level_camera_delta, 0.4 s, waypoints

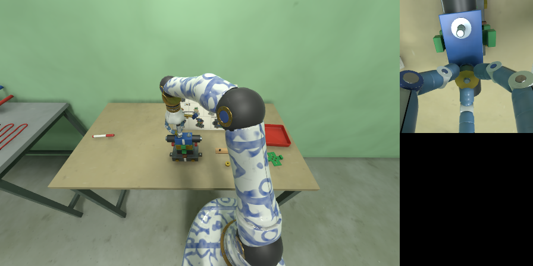R -110 528 480, 0 100 0, -60 0 -80, 21, tips 0 -17 146, 16 9 146, -17 11 146. Base. Head 0 48. Camera 732, 0 74 67, 100 0 0

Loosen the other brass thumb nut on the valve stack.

R499500501501401501485t500515493i482491490m517490490 B500500500
